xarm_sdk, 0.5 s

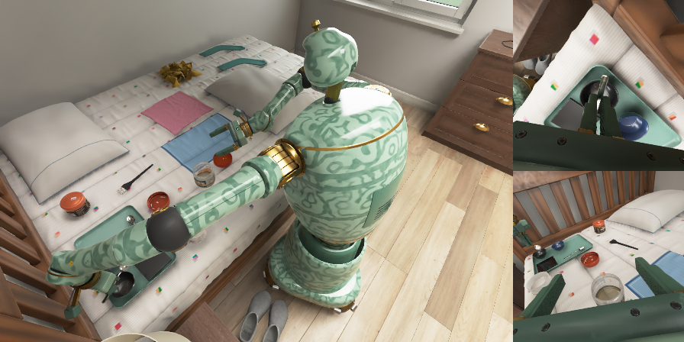R 502 213 211, 35 88 -32, 93 -37 0, 110. L 289 762 104, 2 -6 -100, 81 59 -1, 7. Base. Camera -158 587 923, 48 -44 -76, -65 -76 2
right.set_servo_cartesian([502.2, 213.2, 211.4, -179.5, -71.5, 67.5])
right.set_gripper_position(849)
left.set_servo_cartesian([289.1, 761.8, 103.9, -179.3, 3.4, 126.0])
left.set_gripper_position(51)
base.move(0.0, 0.0, 0.0)

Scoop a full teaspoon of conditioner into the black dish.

right.set_servo_cartesian([502.3, 213.0, 211.3, -179.5, -71.6, 67.5])
left.set_servo_cartesian([271.4, 794.9, 111.8, -179.9, -9.3, 128.1])
left.set_gripper_position(1)
